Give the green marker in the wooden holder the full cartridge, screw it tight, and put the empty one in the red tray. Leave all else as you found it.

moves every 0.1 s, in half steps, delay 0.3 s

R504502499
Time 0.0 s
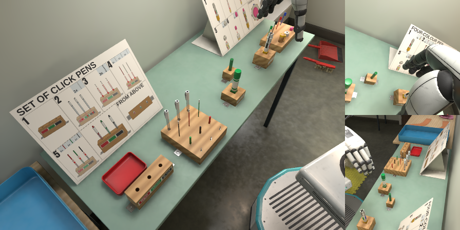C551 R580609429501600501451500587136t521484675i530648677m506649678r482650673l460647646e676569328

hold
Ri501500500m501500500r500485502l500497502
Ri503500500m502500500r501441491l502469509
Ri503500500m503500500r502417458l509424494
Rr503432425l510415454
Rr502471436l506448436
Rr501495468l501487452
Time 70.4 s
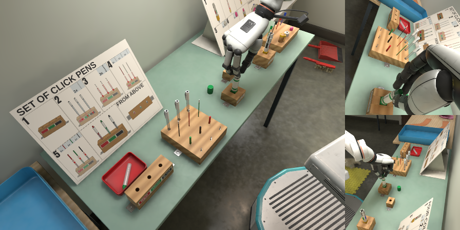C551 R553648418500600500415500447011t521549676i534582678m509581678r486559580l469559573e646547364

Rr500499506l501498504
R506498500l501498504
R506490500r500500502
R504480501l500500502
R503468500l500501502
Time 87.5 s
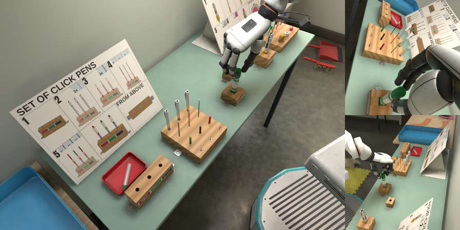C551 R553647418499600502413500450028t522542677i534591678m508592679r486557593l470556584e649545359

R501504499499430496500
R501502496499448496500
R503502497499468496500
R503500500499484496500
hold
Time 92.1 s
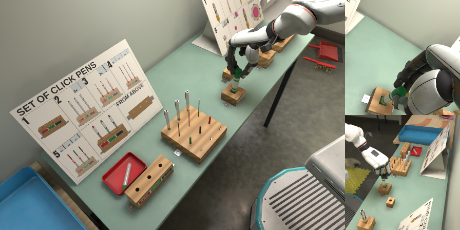C551 R553648418499600499439500579015t521547676i533583678m508584678r485560580l469559572e664542342

R501500499500572497500
R501500499500584497500
R501502499500590497500
R501502499499594499500
R500502500499598499500
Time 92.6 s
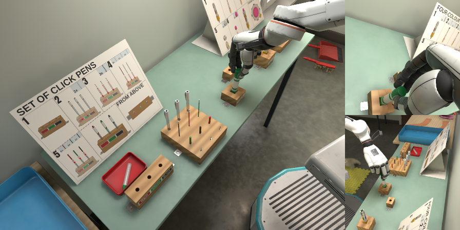C551 R553648418499600500480500598015t521547676i533583678m508584678r485560580l469559572e658543344

R500502500497600497500
R501504499497602497500
R504504499497600497500
R504504499496600499500
R506506500496602499500
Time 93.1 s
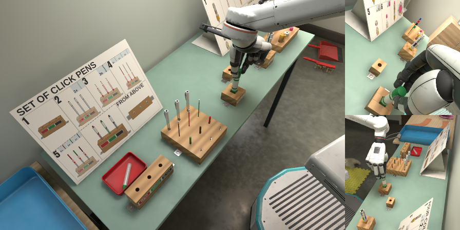C551 R552647418498600501572500570015t521547676i533583678m508584678r485560580l469559572e629551356

R507506499496600499500
R507506499494600500500
R509506497496600501500
R509506497497596503500
R509504497497590503500
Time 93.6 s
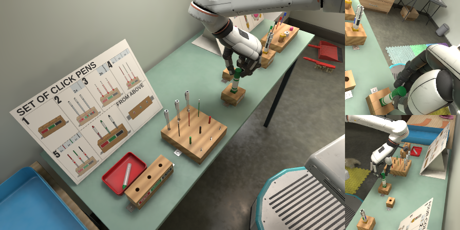C551 R552647418501600502600500491015t521547676i533583678m508584678r485560580l469559572e615561367

R509500497497582503500
R506500497497576503500
R504500499499570504500
R506500500499554504500
R507500499499536504500
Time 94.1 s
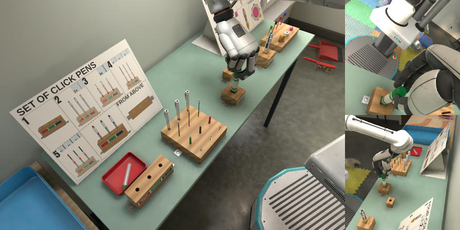C551 R552648419501600501557500418015t521548676i533583678m508584678r485560580l469559572e616566379

R504498499500520506500
hold
R504500496500500503500
Rt500508498r500501499
Rt500507499i500496499m500496499
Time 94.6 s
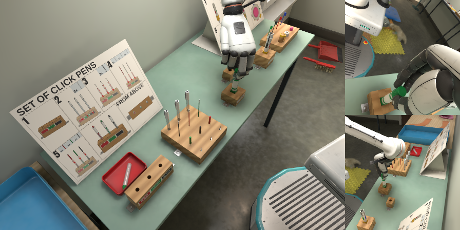C551 R552648419501600500515500401015t521548676i533583678m508584678r485560580l469559572e623562380

R504500499500498500500t500503499i500498499m500499499
R504500499500496500500t500500499i500501500m500501500r500499500
R504500499500490500500t500499500i499502500m500501500
R504500499500484500500t500498500i500502500m500502500
R506502497500472500500t500498500i500503500m500503500
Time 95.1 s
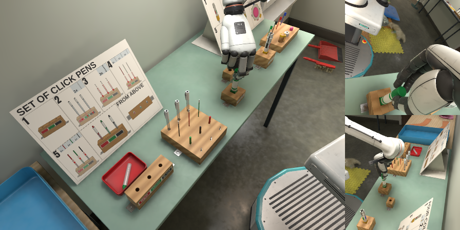C551 R552648419500600500515500401016t521547677i534583678m508584678r486560579l469559572e623562380

R506502494500458500500t500496500i500504500m500504500
R506502494501440499500t500498500i500505500m500504500r500500504l500499502
R504504493501426499500r500499505l501497508
R504506493500416497500r500498511l500499506
R506506494501410496500t500499500l501499503
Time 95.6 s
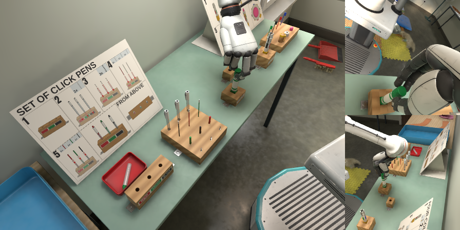C551 R552648419499600500542500409025t521543676i533588678m508589678r486559580l469559572e618565379

R509504494503404497500r500499506l501498504
R509502494503402497500r500500503l501498504
R509500497503400497500r500500502l501499505
R506500497503398497500
R507498499503398500500r500500501
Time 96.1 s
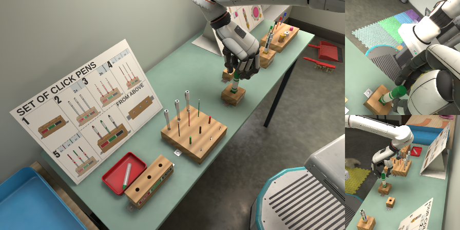C551 R552648418499600500592501462028t521542676i534591678m508591678r486557591l469556580e613564373

R504498499503398500500
R504498499503398500500
R506498497503398500500
R507496499504398501500
R506496497503400503500
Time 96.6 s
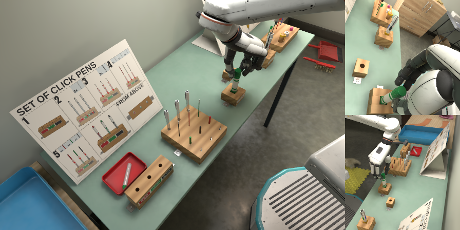C551 R552648418500600499584501554028t521542676i534591678m508591678r486557594l470555584e625552358

R506496497503402503500
R507496499503404503500
R507496499503416503500
R506496500501434504500
R506498500500446503500
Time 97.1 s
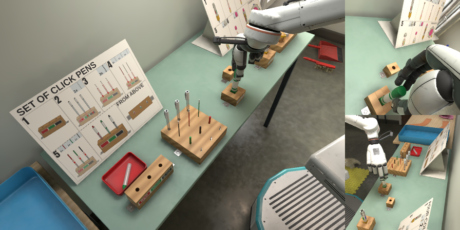C551 R552648418501600500494500600028t521542676i534591678m508591678r486557594l470555584e655543346

R506498500500450503500
R507498502500456503500
R507496502500462503500
R507498502500466503500
R507500502499466504500
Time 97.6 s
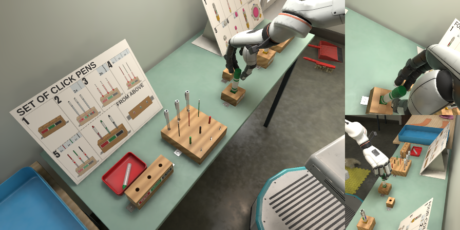C551 R553648417502600500440501580028t521542676i534591678m508591678r486557594l470555584e663542342

R507500502497468503500
R506498503499468501500
R506500503499466501500
R507500502499464501500
R506500503500464503500
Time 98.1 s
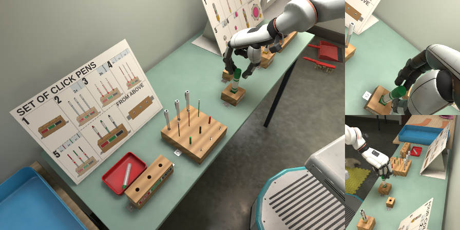C551 R553648417501600500419500559028t521542676i534591678m508591678r486557594l470555584e663542342

R506500503499464501500
R506502500499464501500
R504500501499462501500
R507500502499452501500
R506500503499442501500
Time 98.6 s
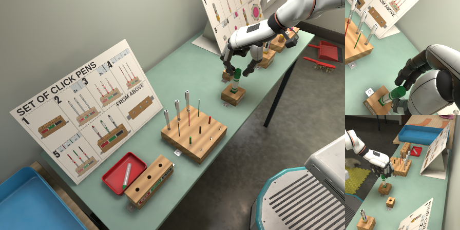C551 R553648418501600501403500524028t521542676i534591678m508591678r486557594l470555584e659543346

R506502503497436500500
R504502501499426499500
R503502500499416499500
R504502501497408497500
R504504501497402497500
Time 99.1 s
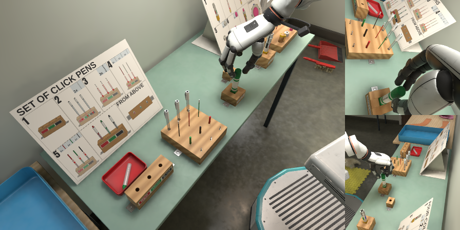C551 R553648418499600501404500472028t521542676i534591678m508591678r486557594l470555584e650545358

R501504501497410497500
R501504499499424496500
R503502497499442496500
R503502497499460496500
R504502499499478496500
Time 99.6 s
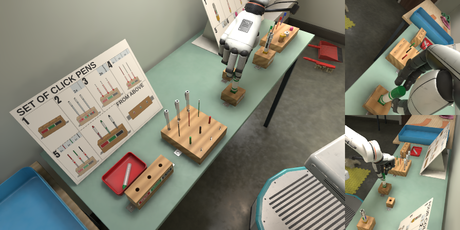C551 R553648419498600501452500412028t521542676i534591678m508591678r486557594l470555584e637552373

R504502499499492496500
hold
hold
Rt500503500i500496500m501496500
Rt500504500i500495500m501495500
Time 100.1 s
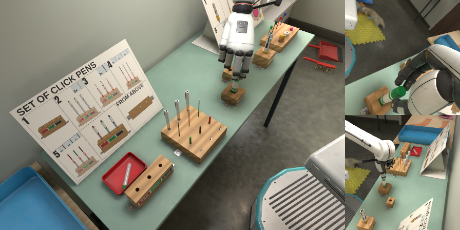C551 R552648418499600500484500401028t521542676i534591678m508591678r486557594l470555584e629558378

R504500499500502500500i500495500m500495500
Rt500503500i500495500m500495500
R504498499500504500500t500503500i500495500m500495500
R504500499500508500500t500499500i500494500m500495500
R504500499501512501500t500502499i500499499m500499499
